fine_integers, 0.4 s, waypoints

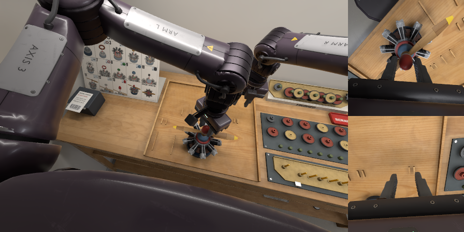R 577 -178 121, 0 0 -100, 1 -100 0, 37. L 391 -41 169, 0 0 -100, 73 68 0, 35. Base. Head 13 58. Camera 124 14 649, 52 12 -85, 23 -97 0
57676,-17808,12074,-31371,-120,-20,3675,39069,-4069,16855,-12494,-28820,-28,3527,0,0,0,2280,10077

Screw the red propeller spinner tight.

57681,-17798,12069,-31380,-124,-19,3675,39094,-4074,16799,-12470,-28821,-35,1227,-1,10,1,2274,10076
